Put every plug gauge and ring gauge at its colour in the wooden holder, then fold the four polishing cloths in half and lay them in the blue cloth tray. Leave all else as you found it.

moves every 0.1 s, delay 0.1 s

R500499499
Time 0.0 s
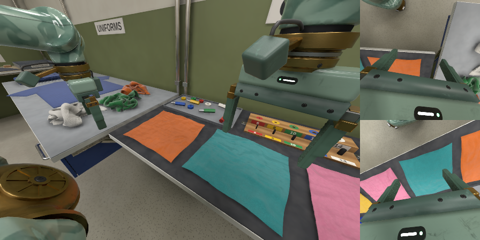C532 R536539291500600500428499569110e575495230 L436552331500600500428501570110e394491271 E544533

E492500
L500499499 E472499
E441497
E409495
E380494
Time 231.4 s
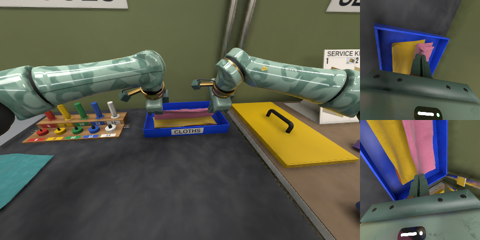C535 R533566359495586550492450586002e598527294 L481566354495586550492450586002e422524287 E494536

R501508489 L500508490e496498498
R501508490 L500508490
R501507491499500500500 L501506491
R501506493 L501506492499500500500
R501504494 L500504494
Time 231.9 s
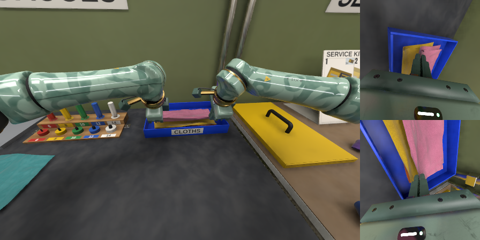C535 R533571354495587549492451587002e600530294 L481571350496587549492450586002e420524286 E494536

R500502495 L500502496
R500501497
L500500499
hold
hold
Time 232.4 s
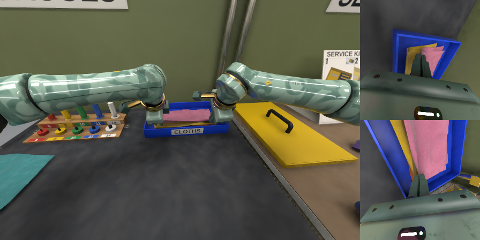C535 R533572352495587548492451587002e601530293 L481573348496587549492451587002e419525286 E494536

hold
hold
hold
R500498499
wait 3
R501498499500500500515 L499499499500500501515
L499498499
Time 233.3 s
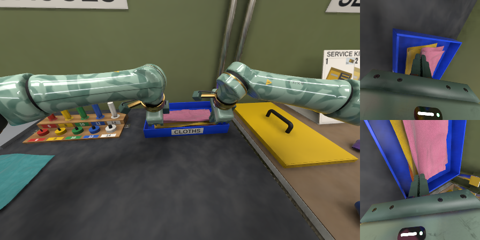C535 R533572352495587548492451587016e601530293 L481573348495587549492451587016e419525286 E494536

R500498499
hold
hold
R500499500
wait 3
R500497498 L501497498
R500495497 L501495497
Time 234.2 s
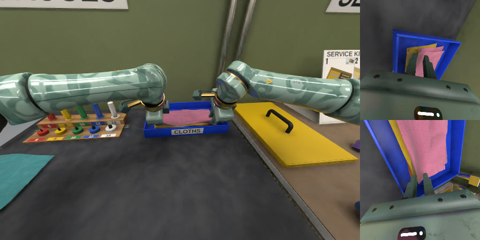C535 R533572352495587548492451587017e601530293 L481572348495587549492451587017e420524286 E494536

R500493496 L500493496
R501491495 L500490495
R501485493 L501486494
R500480492 L501481492
R498474490 L499474491
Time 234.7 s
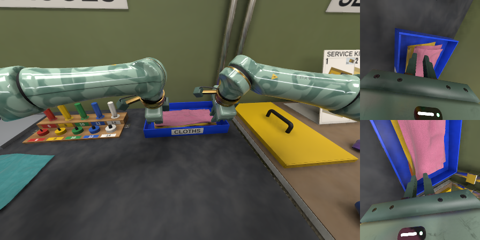C535 R533566349495587548492451587017e602526292 L482567345495587549492451587017e419520285 E494536

R495471487498500499504 L495472488499500499504
R483478477495501499500 L484478478495500499500
R471490468493501500504 L472489469492501500504
R464497463491501500500 L464497464491501500500
R463500462490502499504 L463501463490501499504
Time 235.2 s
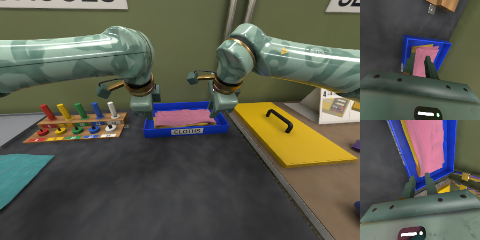C535 R526557340496590543493457590025e597519293 L475557336496590543492456590025e412514280 E494536

R462501461490502499500 L463502462490501499500
R462501461491501500504 L462502461490501500504
R463501461491501500500 L462502461489501500500
R463501461490501500504e463502509 L462502461489501500504
R462502461490501500500 L462503462489502500500
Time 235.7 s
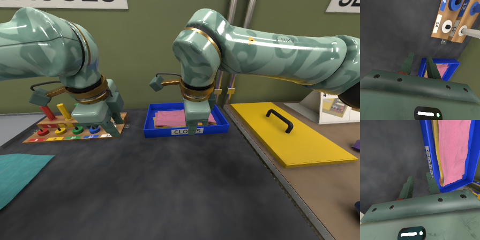C535 R506557319498596527495473596033e579515297 L455558316498596527494473596033e392514267 E494536

R462502461490501500505 L462503462489502499505
R463500461491501499500 L462502462490501499500
R464500462491501500500 L463501462490501500500
R468501466492501500500 L467501466491501500500
R474501472493501500504 L473501472492501500504
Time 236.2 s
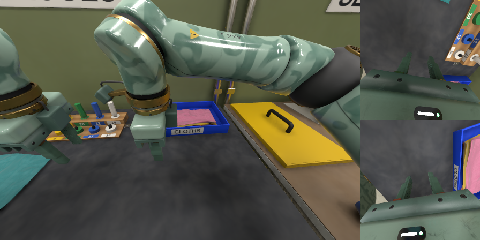C535 R486558298499600509497491600042e558516299 L435559296500599510496490599042e377518249 E494536

R480500479495501500500 L480501479494501500500
R486500486496500500500 L486501485495500500500
R493500492 L492500492
L498500497499500501500
L500500499
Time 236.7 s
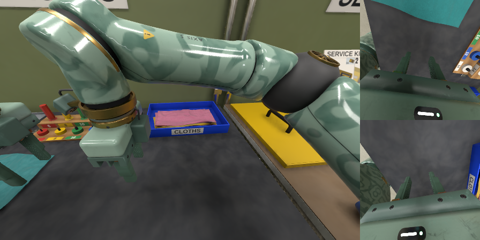C535 R477558288500600500497500600046e547517298 L425559287501600501497499600046e372521239 E494536

hold
hold
hold
B500502500
B500509500
B500519500
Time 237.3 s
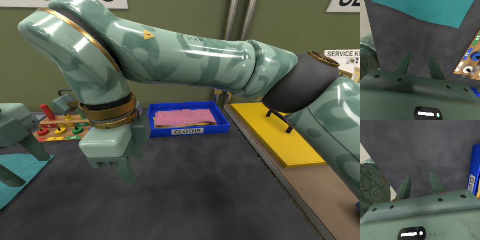C535 R477558288500600500497500600046e547517298 L425559286500600500497500600046e371521239 E494536

B500529500
B500537500
B500544500
B500551500
B500556500
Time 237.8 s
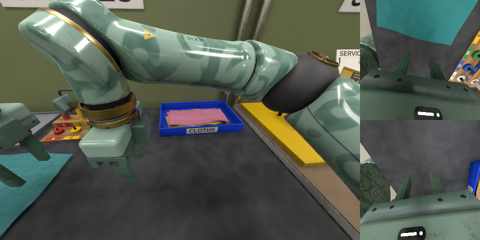C535 R477558288500600500497500600046e544517298 L425559286500600500497500600046e368521239 E494536

B500559500
B500560500
B500561499
B501559500
B500555500
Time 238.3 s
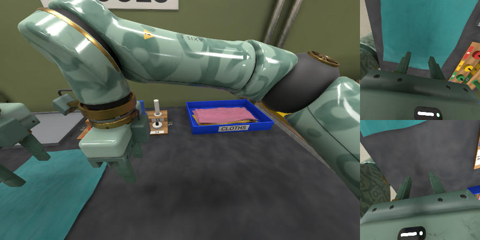C535 R477558288500600500497500600046e547517298 L425559287500600500497500600046e372521239 E494536

B500549500
B500543500
B500535500
B500527500
B500517500
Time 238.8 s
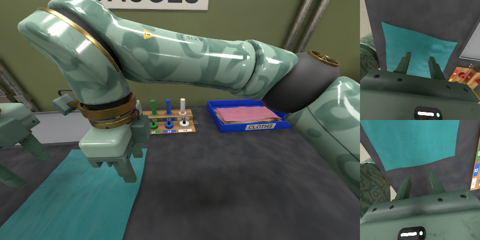C535 R477558288500600500497500600046e548517298 L425559287500600500497500600046e372521239 E494536

B500508500
hold
hold
hold
hold
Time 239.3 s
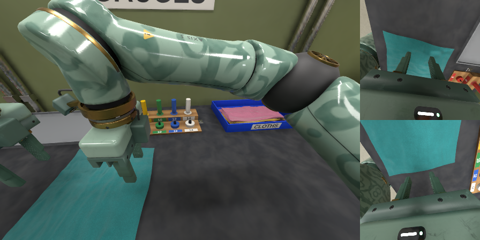C535 R477558288500600500497500600046e547517298 L425559286500600500497500600046e372521239 E494536

hold
hold
R500504499 L500504500
R500509499 L500509500
R500514500500501500500 L500514501500501500500
